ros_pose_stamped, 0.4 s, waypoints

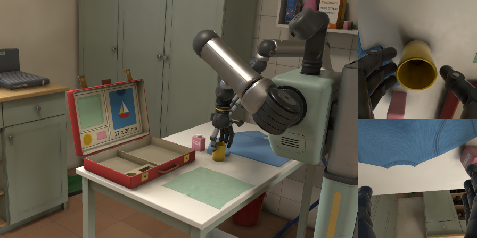R 456 -316 183, 38 -2 -92, 7 100 1, 126, tips 0 -75 145, 23 74 147, 0 74 147, -23 74 147. L 417 -113 66, 0 0 -100, 7 100 0, 60, tips 0 42 145, 23 -37 147, 0 -37 147, -23 -37 147. Base. Camera -326 1386 662, 52 -81 -28, -83 -55 6
right_pose: {position: {x: 0.4562, y: -0.3157, z: 0.1833}, orientation: {x: 0.038, y: 0.980, z: -0.001, w: 0.194}}
right_gripper: {position: 0.1261}
right_thumb: {thumb_x: 0.0000, thumb_y: -0.0753, thumb_z: 0.1451}
right_index: {index_x: 0.0230, index_y: 0.0736, index_z: 0.1467}
right_middle: {middle_x: 0.0000, middle_y: 0.0736, middle_z: 0.1467}
right_ring: {ring_x: -0.0230, ring_y: 0.0736, ring_z: 0.1467}
left_pose: {position: {x: 0.4174, y: -0.1131, z: 0.0665}, orientation: {x: 0.035, y: 0.999, z: -0.001, w: 0.002}}
left_gripper: {position: 0.0605}
left_thumb: {thumb_x: 0.0000, thumb_y: 0.0415, thumb_z: 0.1454}
left_index: {index_x: 0.0230, index_y: -0.0367, index_z: 0.1467}
left_middle: {middle_x: 0.0000, middle_y: -0.0367, middle_z: 0.1467}
left_ring: {ring_x: -0.0230, ring_y: -0.0367, ring_z: 0.1467}
base: {forward: 0.0000, left: 0.0000, turn_left: 0.000}

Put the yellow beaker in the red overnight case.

right_pose: {position: {x: 0.4562, y: -0.3158, z: 0.1833}, orientation: {x: 0.038, y: 0.980, z: -0.001, w: 0.194}}
left_pose: {position: {x: 0.4173, y: -0.1128, z: 0.0663}, orientation: {x: 0.035, y: 0.999, z: -0.001, w: 0.002}}
left_gripper: {position: 0.0363}
left_thumb: {thumb_x: 0.0000, thumb_y: 0.0343, thumb_z: 0.1454}
left_index: {index_x: 0.0230, index_y: -0.0290, index_z: 0.1467}
left_middle: {middle_x: 0.0000, middle_y: -0.0291, middle_z: 0.1467}
left_ring: {ring_x: -0.0230, ring_y: -0.0290, ring_z: 0.1467}
